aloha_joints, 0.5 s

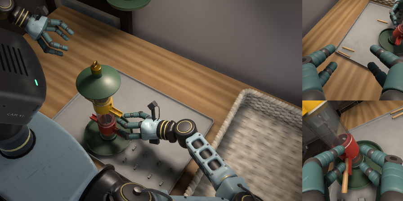R joints 54 53 -85 108 140 -40 26, 363 -1 97, -17 93 -34, 90 0 -44, 25, tips 18 -21 131, 19 21 131, -19 21 131, -19 -21 131. L joints 15 100 -26 107 147 -51 15, 462 317 214, 36 -70 -62, -89 -45 0, 60, tips 19 38 131, 19 -38 131, -19 -38 131, -19 38 131. Torso joints 687. Base. Camera -49 -355 970, 50 31 -81, 54 -84 1
[0.259, 1.750, -0.449, 1.868, 2.573, -0.891, 0.270, 0.53, 0.019, 0.038, 0.131, 0.019, -0.038, 0.131, -0.019, -0.038, 0.131, -0.019, 0.038, 0.131, 0.947, 0.926, -1.490, 1.885, 2.437, -0.701, 0.457, 0.23, 0.018, -0.021, 0.131, 0.019, 0.021, 0.131, -0.019, 0.021, 0.131, -0.019, -0.021, 0.131, 0.687, 0.000, 0.000, 0.000]

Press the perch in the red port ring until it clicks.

[0.257, 1.745, -0.445, 1.865, 2.569, -0.894, 0.273, 0.54, 0.019, 0.038, 0.131, 0.019, -0.038, 0.131, -0.019, -0.038, 0.131, -0.019, 0.038, 0.132, 0.926, 0.898, -1.485, 1.842, 2.433, -0.707, 0.430, 0.23, 0.018, -0.022, 0.131, 0.019, 0.021, 0.131, -0.019, 0.021, 0.131, -0.019, -0.021, 0.131, 0.687, 0.000, 0.000, 0.000]
